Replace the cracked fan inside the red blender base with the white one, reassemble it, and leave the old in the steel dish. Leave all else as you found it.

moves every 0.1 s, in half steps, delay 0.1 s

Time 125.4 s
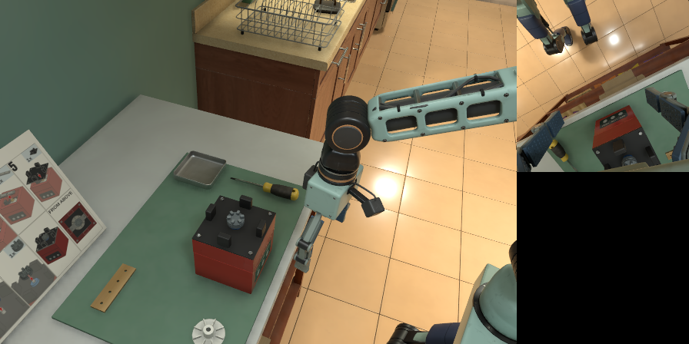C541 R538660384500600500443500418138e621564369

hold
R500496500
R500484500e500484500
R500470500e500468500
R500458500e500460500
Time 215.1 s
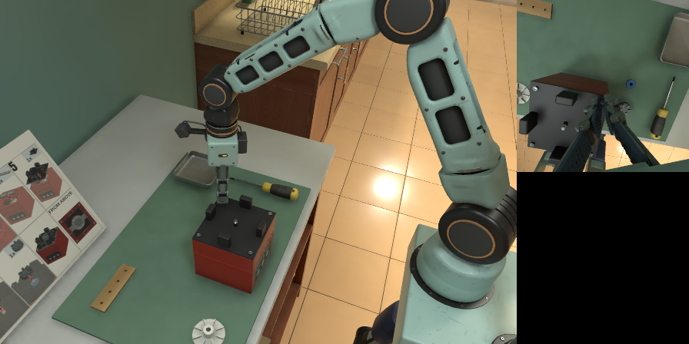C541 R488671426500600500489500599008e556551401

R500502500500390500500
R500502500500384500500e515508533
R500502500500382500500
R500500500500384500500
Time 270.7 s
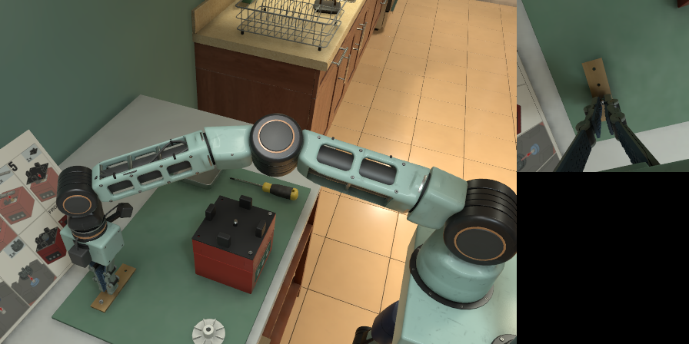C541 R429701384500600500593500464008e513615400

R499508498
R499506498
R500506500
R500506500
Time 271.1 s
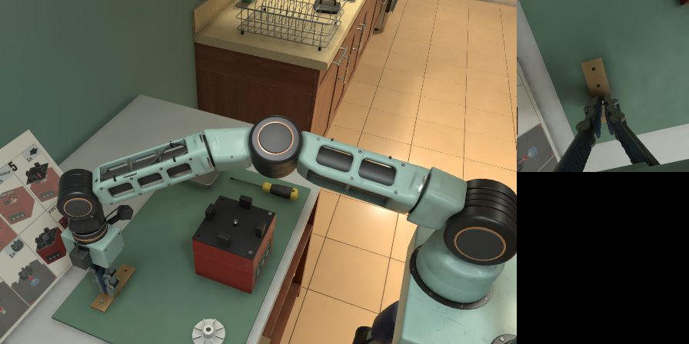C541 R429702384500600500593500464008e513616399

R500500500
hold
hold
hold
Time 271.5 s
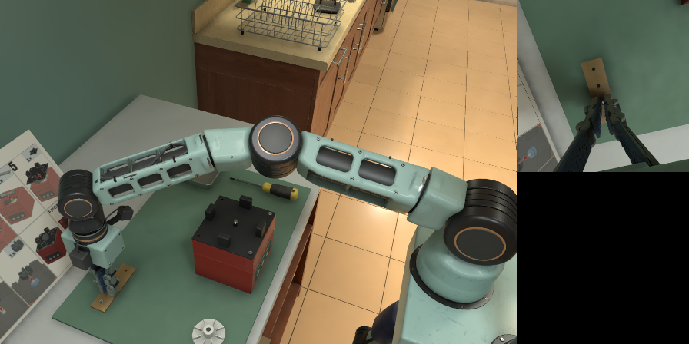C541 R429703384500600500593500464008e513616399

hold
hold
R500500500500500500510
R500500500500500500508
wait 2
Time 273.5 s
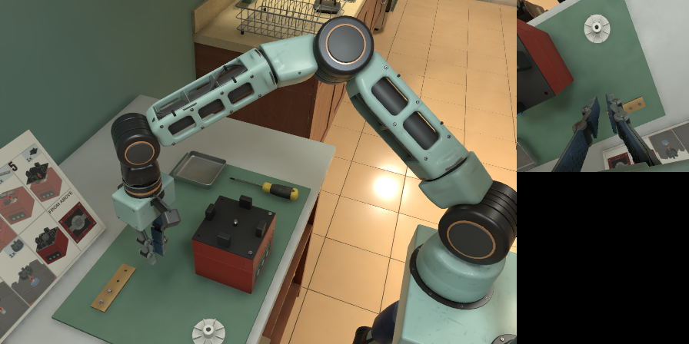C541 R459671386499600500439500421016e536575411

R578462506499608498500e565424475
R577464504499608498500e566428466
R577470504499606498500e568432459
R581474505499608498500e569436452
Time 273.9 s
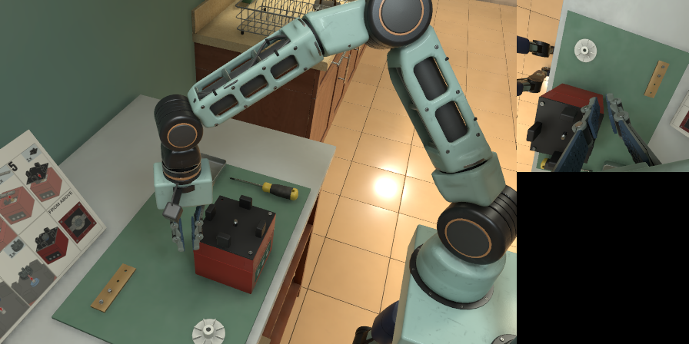C541 R476663387499600500400499490016e551557406

R583478504499608498500e570442447
R583486504499608498500e568450443
R584502506499608498500e560462444
R577518504499602498500
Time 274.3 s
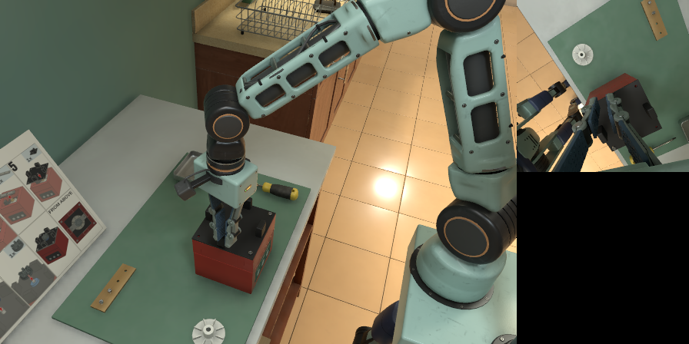C541 R494660387499600500426499567016e567544394

R553530503499570498500
R530538501499538498500
R513532501
R504518500
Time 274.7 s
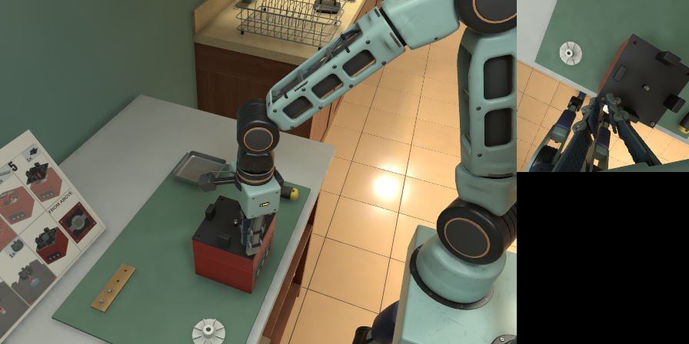C541 R505667388500600500463500593016e573540387

R500506500500500500500
hold
hold
hold
R500504500
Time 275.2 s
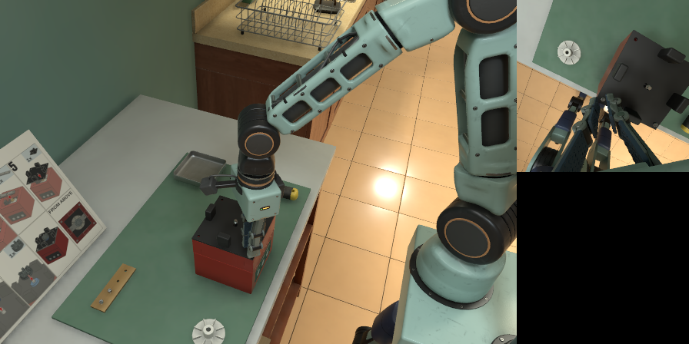C541 R505668388500600500464500593016e572541388

R500508500
R500512500
R500512500
R500510500
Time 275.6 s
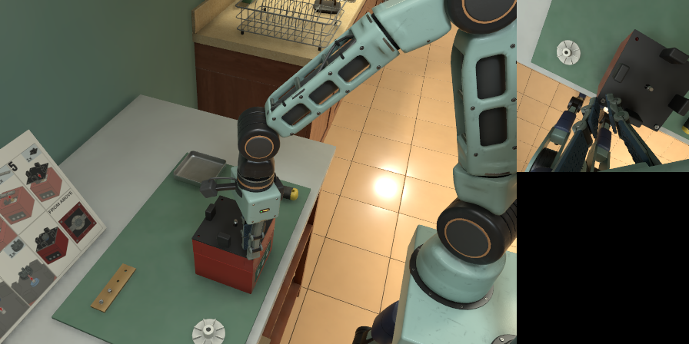C541 R505670388500600500463500593016e571541389

R500508500
R500506500
R500500500
hold
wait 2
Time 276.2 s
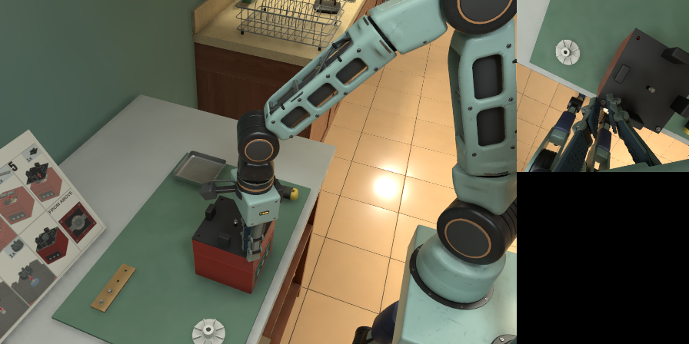C541 R505671388500600500463500593016e570542389

hold
hold
R500500500500500500484
hold
R500502500
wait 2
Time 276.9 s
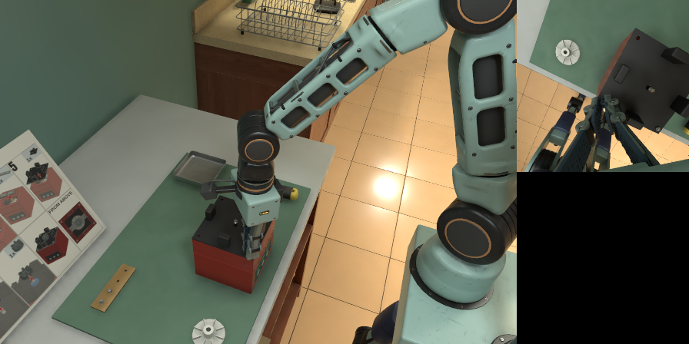C541 R505671388500600500463500593008e570542389

hold
R500502500500498500500
R500502500500464500500
R500502500500418500500
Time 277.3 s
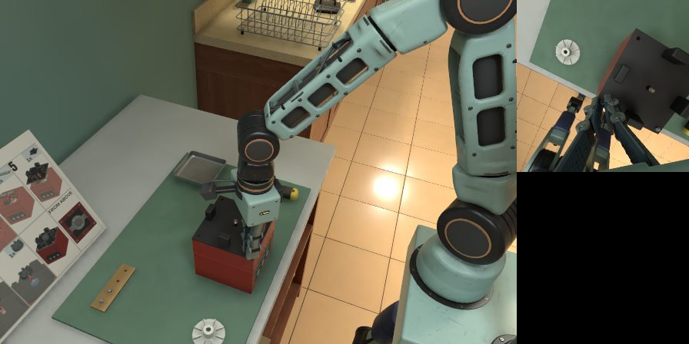C541 R505671388500600500460500592008e570542389

R500502500500390500500
R500502500500382500500e503510535
R499502498500382500500
R499502498500382500500
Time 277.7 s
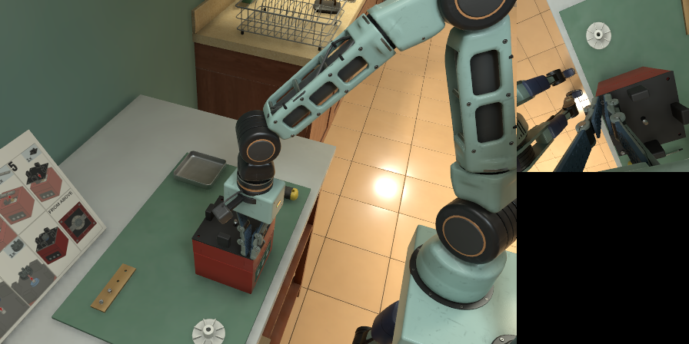C541 R505671388500600500406500534008e571543394

R499502498500382500500e502516544
R500502500500382500500
R500502500499382498500e504522554
R499502498499382498500
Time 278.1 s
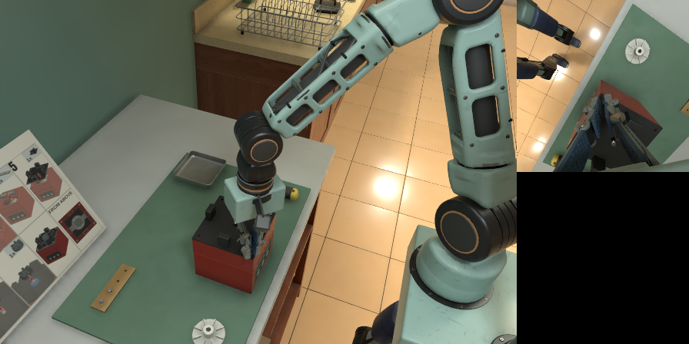C541 R505671388500600501414500449008e572546402

R499502498497380499500e502530559
R500502500498380501500e503534563
R500502500498382501500
R499502498500382500500e501544562
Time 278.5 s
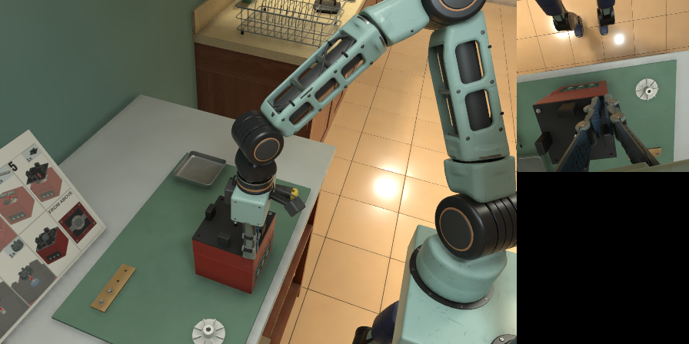C541 R505671388500600500486500401008e572552414

R499502498500380500500
R499502498499382498500
R500502500499382498500e497552557
R500500500498382501500
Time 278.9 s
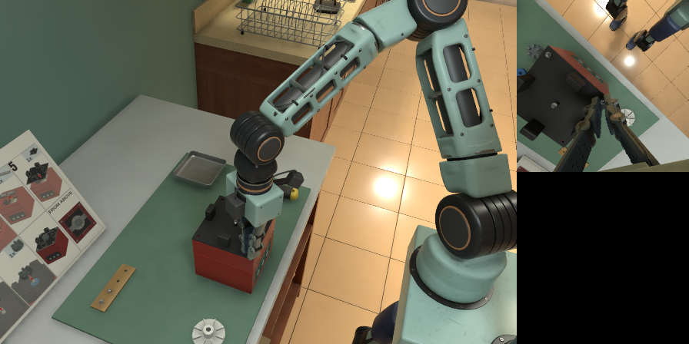C541 R505671388500600501569500427008e572561426

R500500500498382501500e496556551
R499500498500384500500
R499500498500384500500e492554540
R500500500500384500500
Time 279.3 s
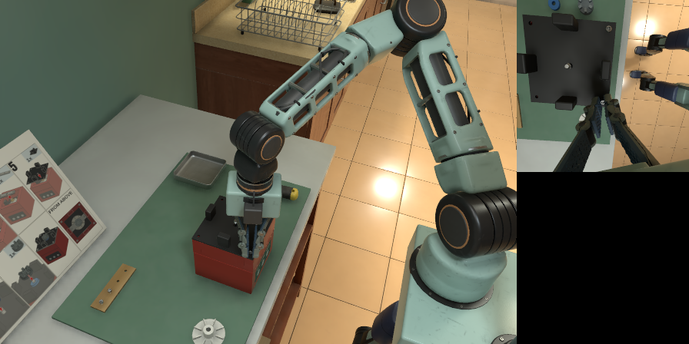C541 R505671388500600500600500507008e571572437

R500500500498382501500
R500500500500384500500e495554530
R500500500500384500500
R500500500500382500500
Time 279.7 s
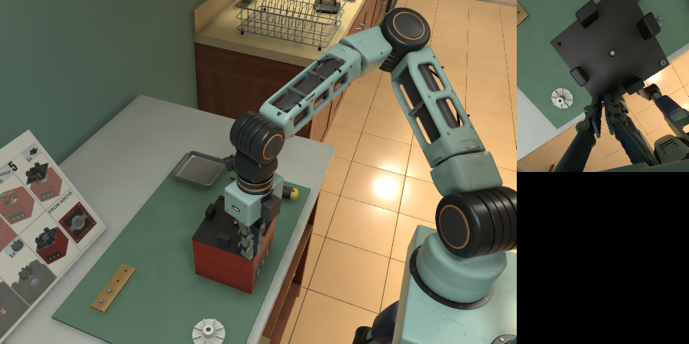C541 R505671388500600500557500582008e570583444

R500500500500382500500e490548519
R500500500500384500500
R500502500498418501500
R500502500498468501500
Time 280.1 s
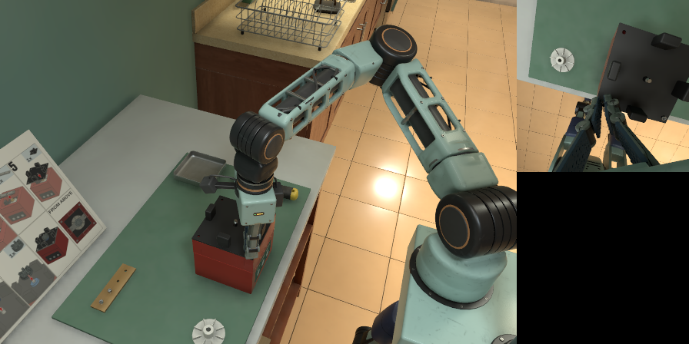C541 R505671388500600500475500597008e568593448

R500502500500494500500
hold
R499502498500502500510
R499500498500536500508e501492497
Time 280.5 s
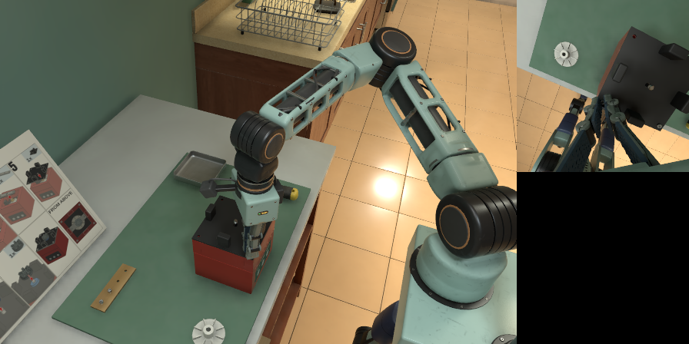C541 R505671388500600500468500595008e568595448

R500500500499582498500
R500498500499610498500e507458484
R500498500500616500500
R500500500500616500500e509454479
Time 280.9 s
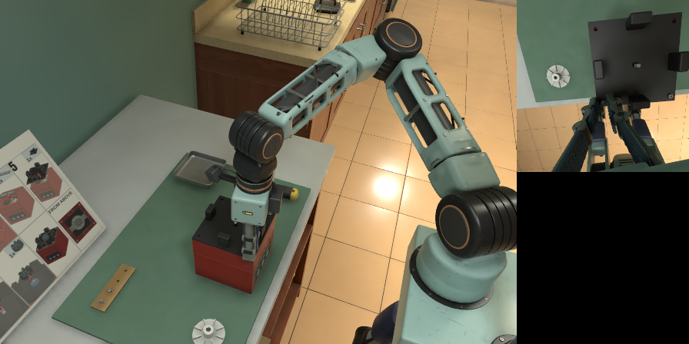C541 R505671388500600500531500595016e568590446

R500500500500618500500
R500500500500616500500e508454476
R502500499500616500500
R500500500500618500500e507452469
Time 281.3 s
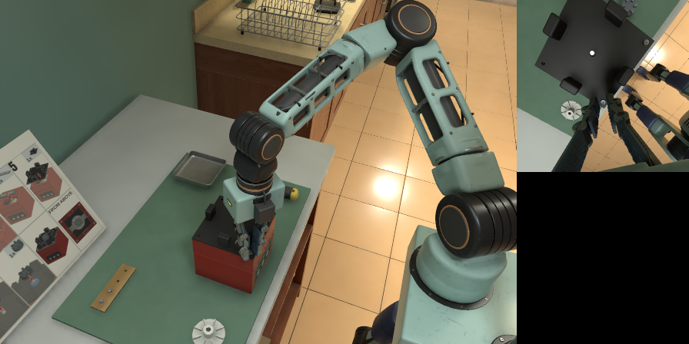C541 R505671388500600500593500537016e570579441

R500498500500616500500
R500500500500616500500
R500500500500616500500e506452459
R500500500500618500500
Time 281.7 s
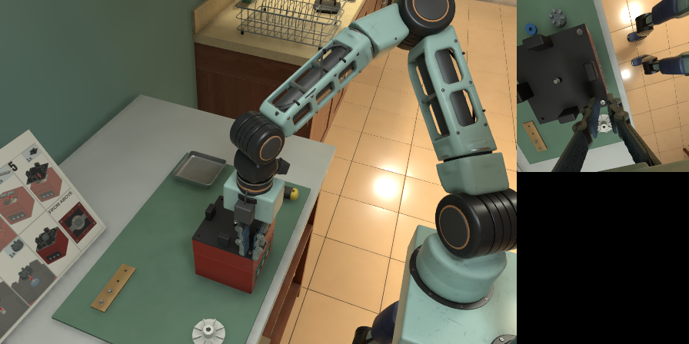C541 R505671388500600500592500461016e572567433

R501500502498618501500
R500498500498618501500e504454449
R499498498500618500500
R500500500500616500500e498462445
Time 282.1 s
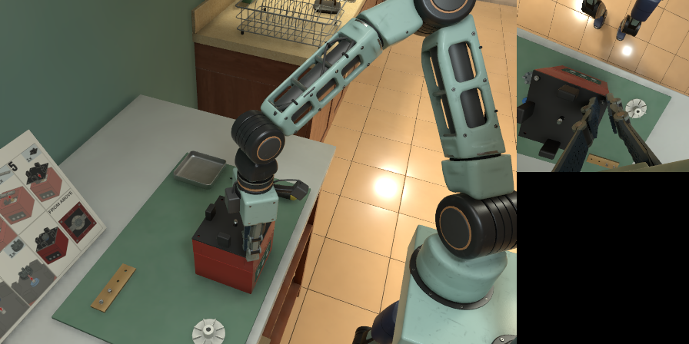C541 R505671388500600500516500401016e573557422

R500500500500616500500
R500500500500618500500e499470447
R498500501500618500500
R500500500500616500500
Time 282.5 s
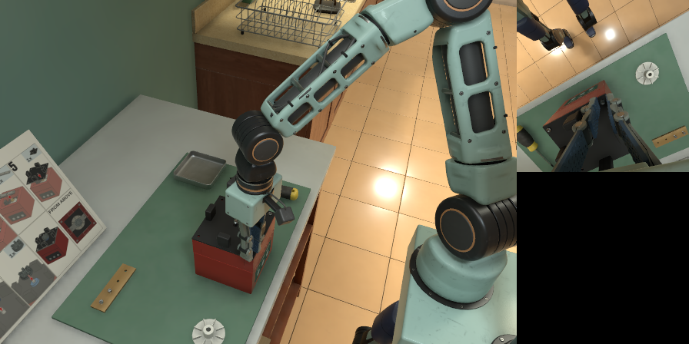C541 R505671388500600500442500418016e572549410

R500498500500614500500e498480456
R500500500500616500500
R501500502500616500500
R500500500500616500500e497488465
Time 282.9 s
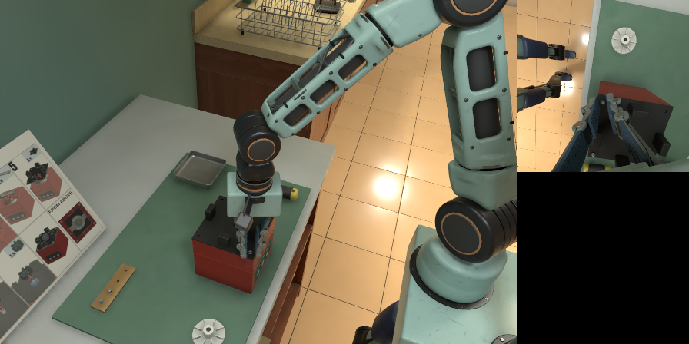C541 R505671388500600500400500505016e571545399

R502502499500618500500
R500502500500618500500
R500502500500614500484e497494475
R500502500500546500500
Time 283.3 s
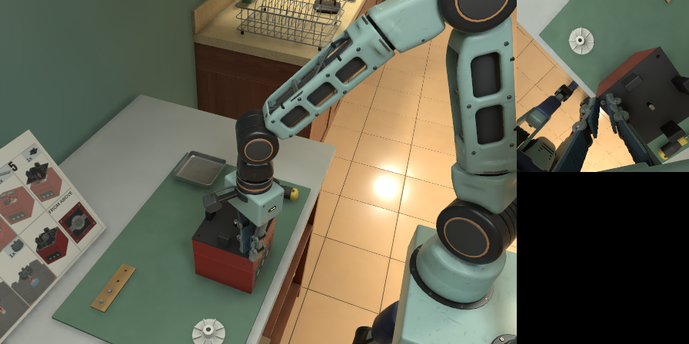C541 R505671388500600500432500574016e570542391

R502500499500450500500
R502500499500396500500
R500500500500384500500e504508533
R500500500500384500500
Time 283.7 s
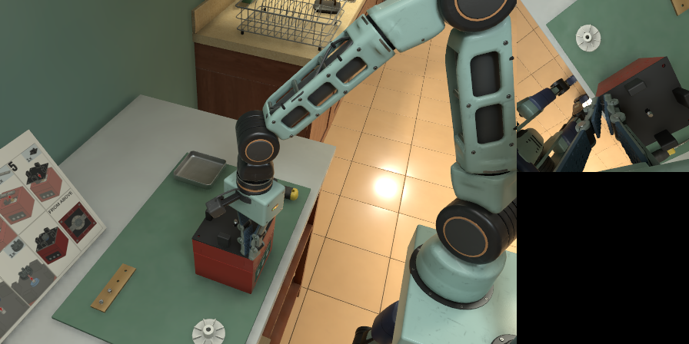C541 R505671388500600500415500553008e570543392

R500500500500384500500e505512541
R500500500500382500500
R500500500500382500500e506518547
R500500500500384500500
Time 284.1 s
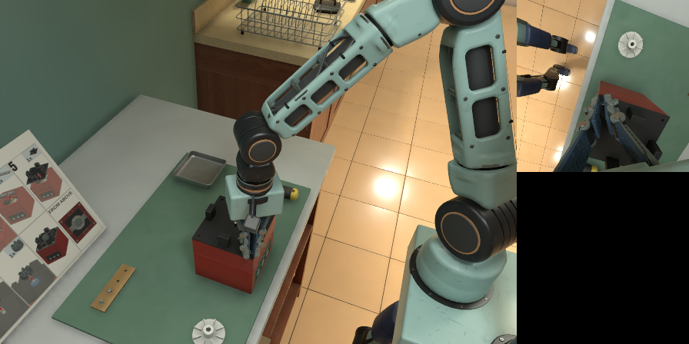C541 R505671388500600500405500467008e571545401

R500500500498384501500
R500500500498382501500e504528559
R498500501500382500500
R498500501500384500500e500538560
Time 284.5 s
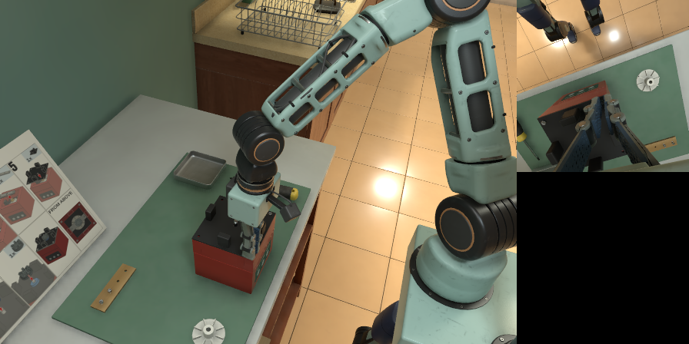C541 R505671388500600500466500406008e572550412

R497500499500386500500
R499500498500384500500e500548560
R499500498500382500500
R499500498497384499500
